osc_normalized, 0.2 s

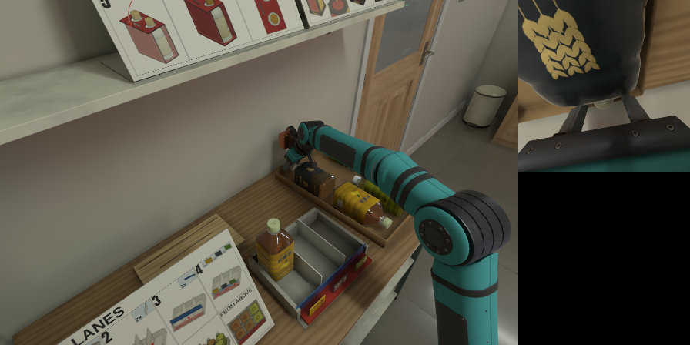R 781 -533 53, 42 -16 -89, 36 93 0, 60. Camera 392 309 769, 43 -65 -63, -86 -50 -7

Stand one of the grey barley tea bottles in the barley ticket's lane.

[-0.002, -0.003, -0.020, 0.000, 0.000, 0.000, -0.09]
